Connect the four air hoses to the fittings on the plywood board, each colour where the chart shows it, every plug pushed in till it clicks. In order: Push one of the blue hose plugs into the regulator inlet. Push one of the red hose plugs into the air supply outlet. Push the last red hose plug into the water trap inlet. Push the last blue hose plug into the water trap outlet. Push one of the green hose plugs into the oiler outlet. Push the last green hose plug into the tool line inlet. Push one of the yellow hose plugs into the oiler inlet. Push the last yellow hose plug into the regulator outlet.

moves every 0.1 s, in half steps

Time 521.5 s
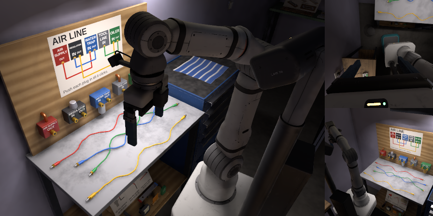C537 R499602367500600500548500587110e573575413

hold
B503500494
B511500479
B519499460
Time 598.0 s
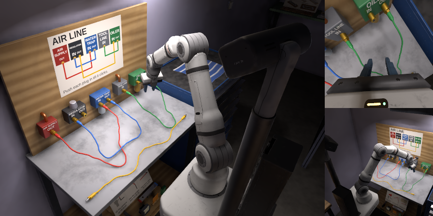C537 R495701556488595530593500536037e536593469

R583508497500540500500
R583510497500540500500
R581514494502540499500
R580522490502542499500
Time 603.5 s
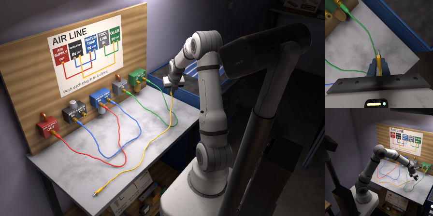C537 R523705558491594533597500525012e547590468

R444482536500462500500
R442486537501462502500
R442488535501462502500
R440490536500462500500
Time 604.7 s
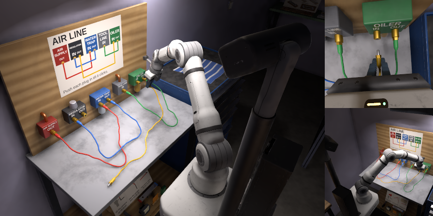C537 R490709578473594520561501579012e535609488

R486520507
R495510503
R499502503
hold
hold
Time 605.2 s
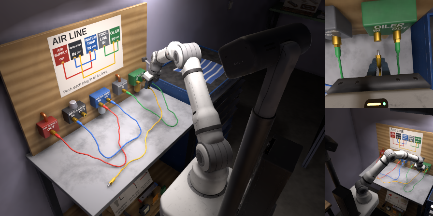C537 R489711579472594520561501579012e534612490

R491498509498500496500
R480498519497500495500
R477500520
R482500513
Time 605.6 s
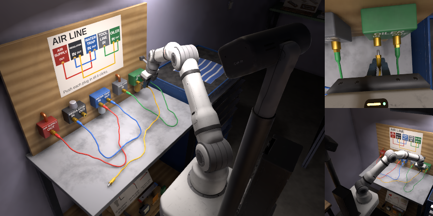C537 R486711582475595519561500579012e532615492

R485498510
R484498512
R479500517
R476498519
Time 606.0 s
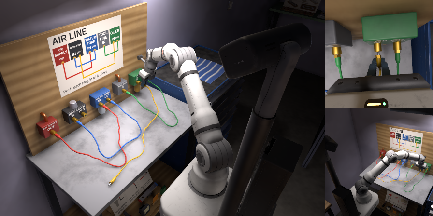C537 R483711584475595519561500579012e530619494

R474500519
R470500521
R476500519
hold
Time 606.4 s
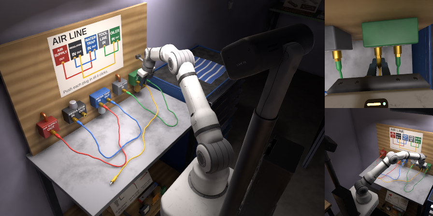C537 R481711585476596517561501579012e528622495

hold
R488498508
R496498502
R502498499
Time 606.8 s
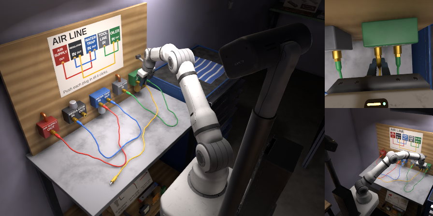C537 R481711585476595519561500579012e529621495

R505498496
R505498496501500502500
hold
hold
R505498496500500500517
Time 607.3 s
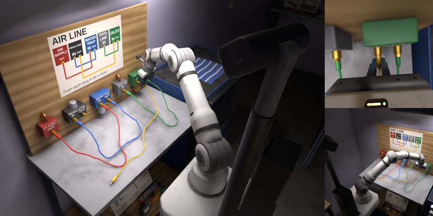C537 R481711585475595520561500579012e529619494

hold
hold
hold
hold
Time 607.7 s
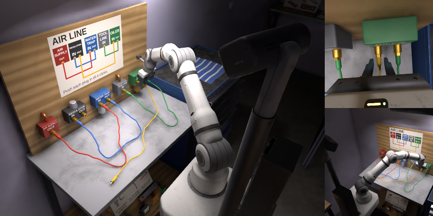C537 R481711585475595520561500579029e529619494

hold
R505488497
R509472491
R515454475500496500500
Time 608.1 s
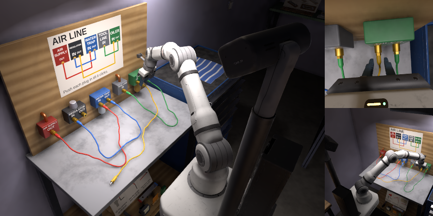C537 R483707583474595520561500579029e530617493

R514444451498488501500
R506450426498478501500
R493474403500470500500
R481494389500466500508
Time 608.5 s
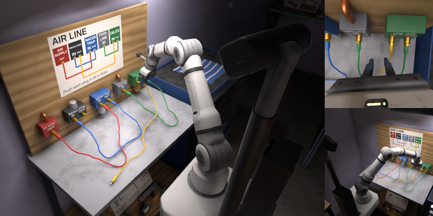C537 R483700567471595515547500588029e533605483

R477504384500466500500
R475506385498464501500
R475506385498464501500
R475506385498464501500
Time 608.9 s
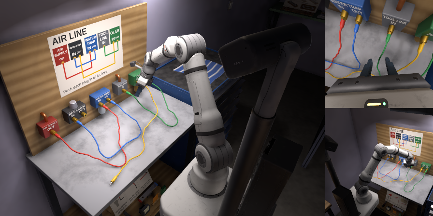C537 R478701543468594507523500597037e533595471

R475506385500464500500
R475506385500462500500
R475506385498462501500
R475508385498462501500
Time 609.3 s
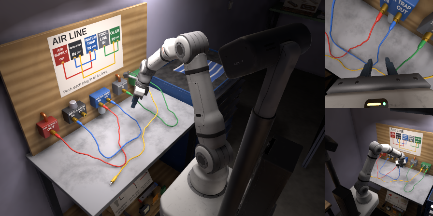C537 R473702519467594499497500600037e533589460

R477508384498462501500
R477508384498464501500
R478508386498464501500
R480516387498464501500
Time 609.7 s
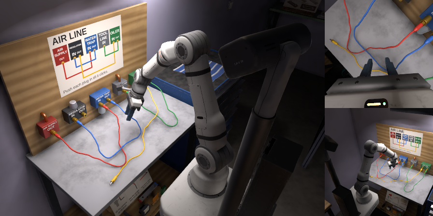C537 R469704495468594490471500596037e532585451

R489528387498464501500
R501542393498464501500
R513556403500466500500
R522566418500468500500
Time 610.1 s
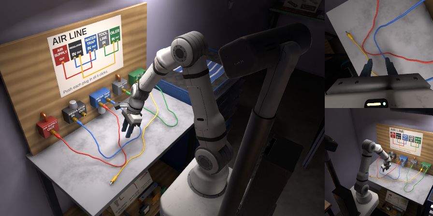C537 R470714474472594482448500585037e529584446

R528568435498470501500
R530564452498476501500
R528556466498484501500
R524544477500492500500
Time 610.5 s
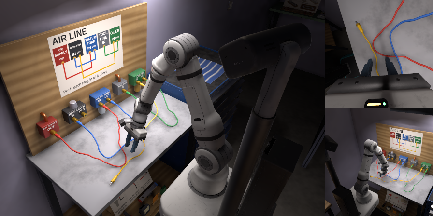C537 R476726465474594478436501577037e524588449

R518530487
R512518492
R505508496
hold
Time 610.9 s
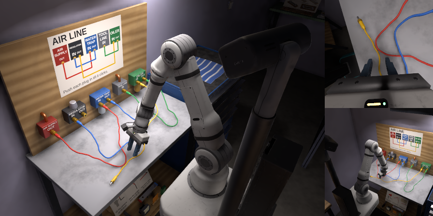C537 R478730463475594478435501576037e522589451

hold
hold
R491498487500494500500
R483496470500486500500
R474496451500478500500
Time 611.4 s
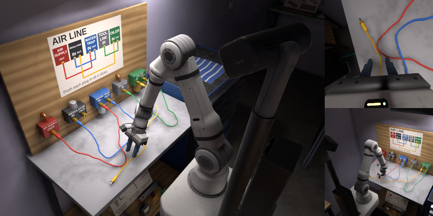C537 R476730460476594477432501573037e521589450

R467496438500472500500
R463494429500466500500
R460494426498464501500
R461496430498466501500
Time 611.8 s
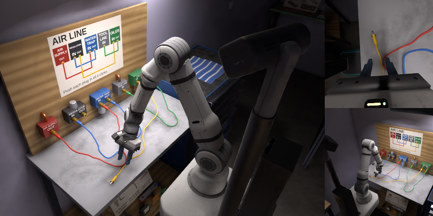C537 R469729446482594472417501556037e515590443

R467498436498470501500
R471500445500478500500
R475502454501484502500
R483504466
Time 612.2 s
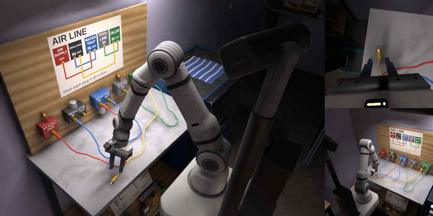C537 R463729435487594469409500541037e510591437

R489506478498496501500
R496504491
R496502497
hold
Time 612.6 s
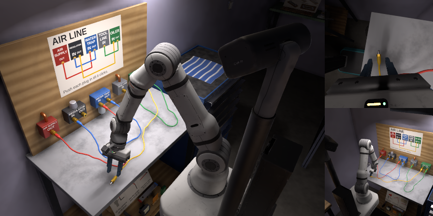C537 R461730432487594468408500539037e509591436

hold
R502514499500502500500
R502528499500504500500
R502536499
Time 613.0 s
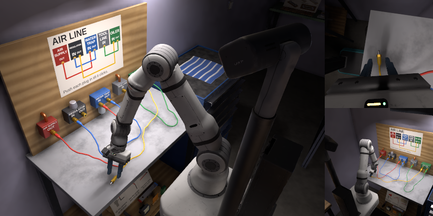C537 R461733432487594469409501541037e507593437

R500534500500502500500
R500530500500502500500
R500526500
R500520500
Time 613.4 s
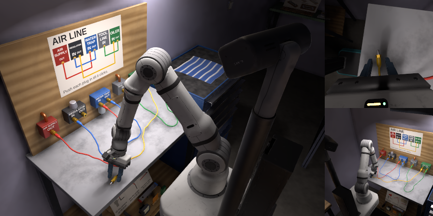C537 R461740432487594469409501541037e502597439

R500514500
hold
R500506500500500500463
hold
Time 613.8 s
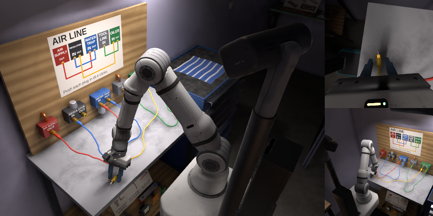C537 R462740432486594469409501541032e501598439

hold
hold
hold
hold
hold
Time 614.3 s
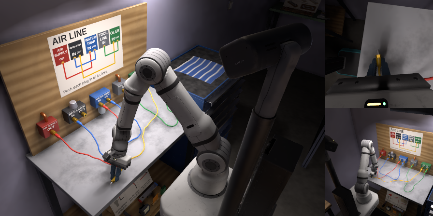C537 R462740432486594469409501542012e501598439

hold
R496492502500504500500
R495476504500510500500
R495456509500520500500
R497444512500528500500
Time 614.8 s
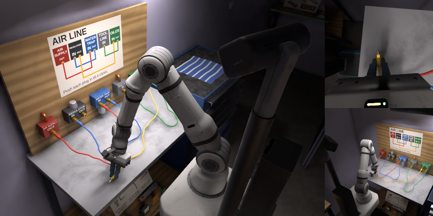C537 R461736433484594470412500548012e505595438

R494440516500534500500
R492440520500536500500
R489440523500538500500
R489442528500540500500
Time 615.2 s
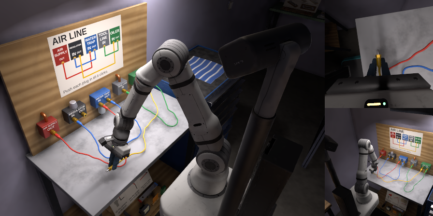C537 R459723437477594475427500569012e516587435

R486446531500540500500
R484450535500538500500
R479456539499538498500
R478460542499540498500
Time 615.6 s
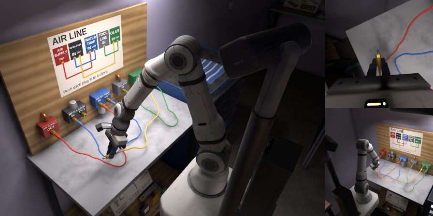C537 R456713444471594482450501586012e524583432

R477466545500540500500
R478470546500538500500
R475474550500538500500
R474478551502540499500
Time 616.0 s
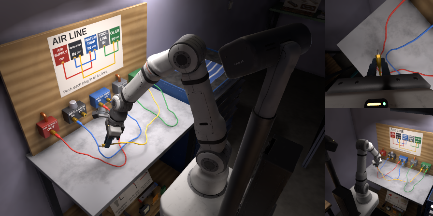C537 R451706453467594491475501597012e527582433

R474484551502540499500
R474486551500540500500
R472488556500540500500
R472490556500538500500
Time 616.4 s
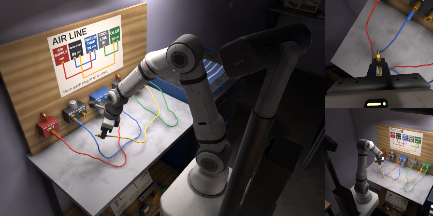C537 R445703464466594500504501600012e525583434

R472490556503538501500
R472490556503540501500
R472494556500540500500
R470496557500540500500
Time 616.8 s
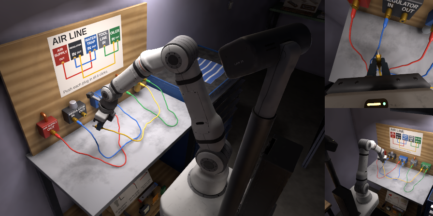C537 R439702476467594510531501595012e521585438

R470502557500540500500
R469508555500538500500
R468516553500534500500
R469524551501528502500
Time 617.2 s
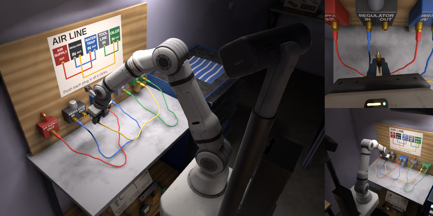C537 R432703487471594518555501583012e514590442

R474530546503516501500
R478532537
R482526527500500500500
R488520517
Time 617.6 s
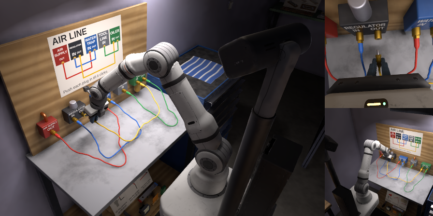C537 R427710495473594521561500579012e507596447

hold
R501504502
R500500500
R500500500
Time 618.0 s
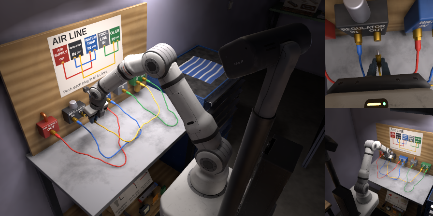C537 R426711496472594520561501580012e506597448

hold
hold
R489498510498502496500
R480496519496502495500
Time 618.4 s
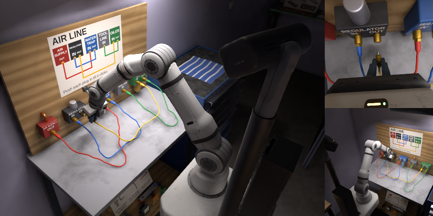C537 R425711497474594520561500579012e505598449

R477498520
R483500515499500498500
R486498511
R483498511
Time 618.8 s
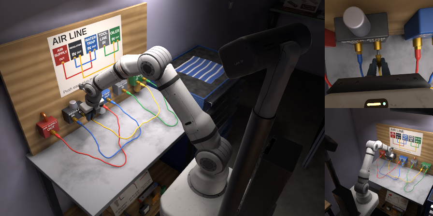C537 R421711501475595519561500579012e502601451

R480500514
R476498519
R472500520
R471500523
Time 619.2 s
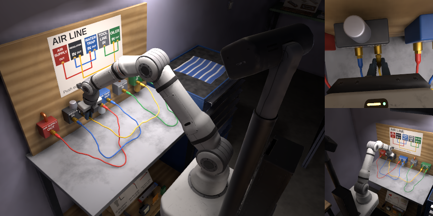C537 R419711503477596518561500579013e500604453

R472500520
hold
hold
hold
R488498508
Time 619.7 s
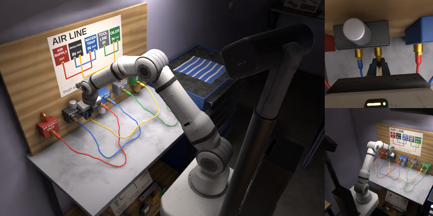C537 R418711503478596517561500579012e499605454

R496498502
R502496499
R505496496
hold
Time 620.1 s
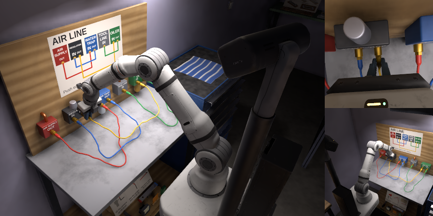C537 R418711503475595519561500579012e500603453

hold
R505496496500500500517
hold
hold
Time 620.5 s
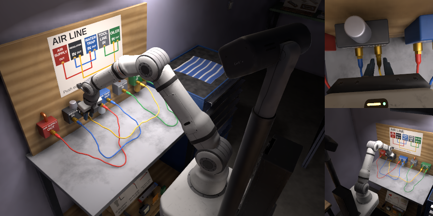C537 R419710502475595519561500579028e500603452

hold
R500498500
R507484496
R513468491
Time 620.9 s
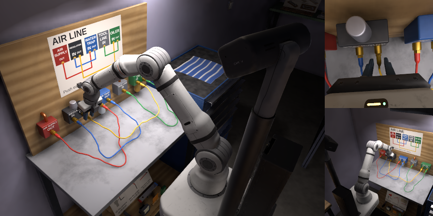C537 R420709502475595519561500579029e501602452

R525452483
R537442475500500500540
R553438467500500500540
R566442461500500500540
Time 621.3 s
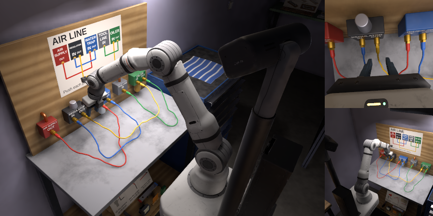C537 R428697496475595519561500579044e510594446

R574450460500500500538
R576458459
R571464463
R564470467
